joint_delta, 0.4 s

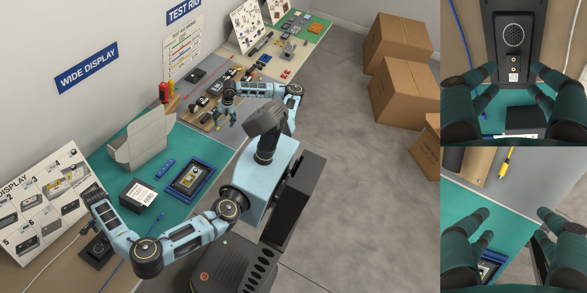R joints 56 89 -58 119 -92 89 2, 382 -380 130, 0 0 -100, -88 -48 0, 62, tips 18 -40 134, 19 39 134, -19 39 134, -19 -38 134. L joints 99 71 -109 93 -88 80 19, 476 400 98, 0 0 -100, 100 -5 0, 42, tips 19 29 132, 19 -29 131, -19 -29 131, -19 29 131. Torso joints 675. Base. Camera -96 766 1299, 26 -62 -74, -86 -49 11

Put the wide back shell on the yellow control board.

R500500500500500500500549t500474497i500527497m500527497r500472497 L500500500500500500500499t500500499i500500500 B500500500
